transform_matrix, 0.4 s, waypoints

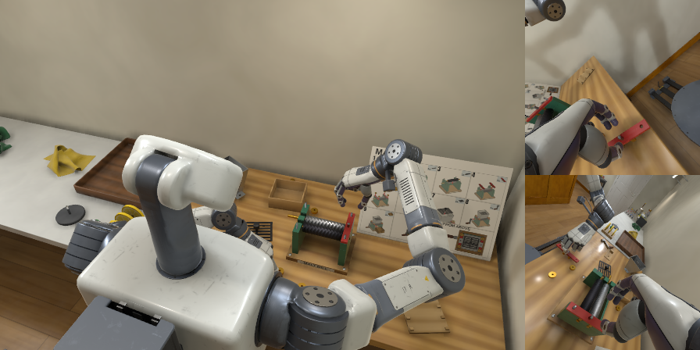R 605 -189 959, 2 3 -100, -3 100 3, 34, tips 15 22 125, 23 72 126, 6 71 125, -10 41 66, -21 39 59. L 391 24 790, 0 0 -100, 4 100 0, 30, tips 15 -26 123, 24 -70 125, 6 -71 124, -10 -40 65, -21 -39 59. Base. Camera -289 -301 1780, 71 31 -63, 38 -92 -3
right matrix: -0.999 -0.034 0.024 0.605 -0.033 0.999 0.027 -0.189 -0.025 0.026 -0.999 0.959; gripper: 0.034; thumb: 0.015 0.022 0.125; index: 0.023 0.072 0.126; middle: 0.006 0.071 0.125; ring: -0.010 0.041 0.066; little: -0.021 0.039 0.059
left matrix: -0.999 0.045 0.000 0.391 0.045 0.999 -0.002 0.024 0.000 -0.002 -1.000 0.790; gripper: 0.030; thumb: 0.015 -0.026 0.123; index: 0.024 -0.070 0.125; middle: 0.006 -0.071 0.124; ring: -0.010 -0.040 0.065; little: -0.021 -0.039 0.059
base: 0.000 0.000 0.000

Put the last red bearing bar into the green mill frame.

right matrix: -0.999 -0.034 0.026 0.605 -0.033 0.999 0.028 -0.189 -0.027 0.027 -0.999 0.959; index: 0.023 0.072 0.125; middle: 0.006 0.072 0.125; ring: -0.010 0.041 0.065
left matrix: -0.999 0.044 0.001 0.391 0.044 0.999 -0.003 0.024 -0.001 -0.003 -1.000 0.758; gripper: 0.033; thumb: 0.015 -0.022 0.124; index: 0.024 -0.071 0.125; middle: 0.006 -0.071 0.125; ring: -0.010 -0.040 0.067
